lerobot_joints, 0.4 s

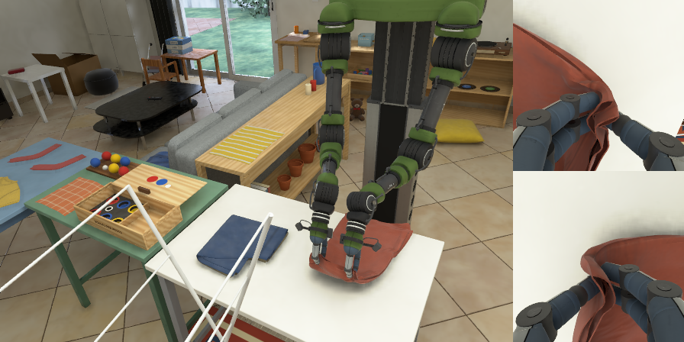R joints -20 28 62 -13 -43 -163, 706 -20 874, 15 2 -99, -98 -14 -15, 0, tips 0 -5 145, 12 10 148, -12 11 148. L joints -14 25 67 -23 -44 -150, 719 102 881, 21 2 -98, 97 10 21, 0, tips 0 7 145, 12 -8 147, -12 -7 148. Torso joints 693. Base. Camera 1603 404 1852, -69 -50 -52, -53 84 -9
{"right_j1.pos": -19.7, "right_j2.pos": 28.2, "right_j3.pos": 62.0, "right_j4.pos": -12.9, "right_j5.pos": -42.9, "right_j6.pos": -162.6, "right_grip.pos": 0, "right_thumb_x.pos": 0.0, "right_thumb_y.pos": -4.9, "right_thumb_z.pos": 145.2, "right_index_x.pos": 11.5, "right_index_y.pos": 10.2, "right_index_z.pos": 148.0, "right_middle_x.pos": -11.5, "right_middle_y.pos": 10.7, "right_middle_z.pos": 147.7, "left_j1.pos": -14.2, "left_j2.pos": 25.0, "left_j3.pos": 67.2, "left_j4.pos": -23.1, "left_j5.pos": -43.8, "left_j6.pos": -150.3, "left_grip.pos": 0, "left_thumb_x.pos": 0.0, "left_thumb_y.pos": 7.3, "left_thumb_z.pos": 144.8, "left_index_x.pos": 11.5, "left_index_y.pos": -7.8, "left_index_z.pos": 147.0, "left_middle_x.pos": -11.5, "left_middle_y.pos": -6.7, "left_middle_z.pos": 147.6, "t1.pos": 692.7, "forward.pos": 0.0, "left.pos": 0.0, "turn_left.pos": 0.0}

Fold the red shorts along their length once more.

{"right_j1.pos": -18.1, "right_j2.pos": 31.6, "right_j3.pos": 58.4, "right_j4.pos": -13.7, "right_j5.pos": -37.0, "right_j6.pos": -163.0, "right_grip.pos": 0, "right_thumb_x.pos": 0.0, "right_thumb_y.pos": 25.8, "right_thumb_z.pos": 124.8, "right_index_x.pos": 11.5, "right_index_y.pos": -17.0, "right_index_z.pos": 133.3, "right_middle_x.pos": -11.5, "right_middle_y.pos": -15.4, "right_middle_z.pos": 133.7, "left_j1.pos": -14.4, "left_j2.pos": 29.4, "left_j3.pos": 61.8, "left_j4.pos": -28.3, "left_j5.pos": -38.4, "left_j6.pos": -146.2, "left_grip.pos": 0, "left_thumb_x.pos": 0.0, "left_thumb_y.pos": -22.0, "left_thumb_z.pos": 125.9, "left_index_x.pos": 11.5, "left_index_y.pos": 16.8, "left_index_z.pos": 133.5, "left_middle_x.pos": -11.5, "left_middle_y.pos": 20.0, "left_middle_z.pos": 132.4, "t1.pos": 692.7, "forward.pos": 0.0, "left.pos": 0.0, "turn_left.pos": 0.0}
